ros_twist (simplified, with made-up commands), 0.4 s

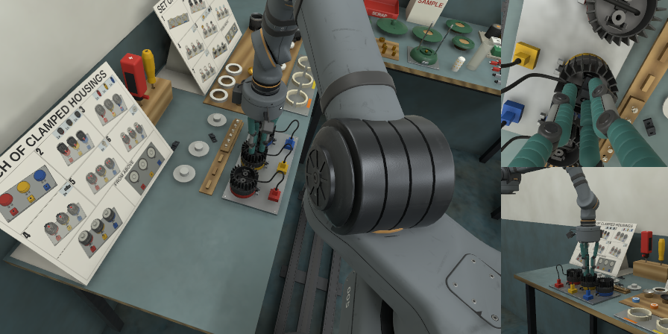R 361 -458 874, -1 -1 -100, 44 90 -1, 17. Base. Camera 272 131 1521, 10 -62 -78, -96 -28 10

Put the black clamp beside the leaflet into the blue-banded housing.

twist: {linear: {x: 0.000, y: 0.000, z: 0.062}, angular: {x: 0.00, y: 0.00, z: 0.00}}
gripper: {position: 0.017}
cmd_vel: {linear: {x: 0.000, y: 0.000}, angular: {z: 0.000}}
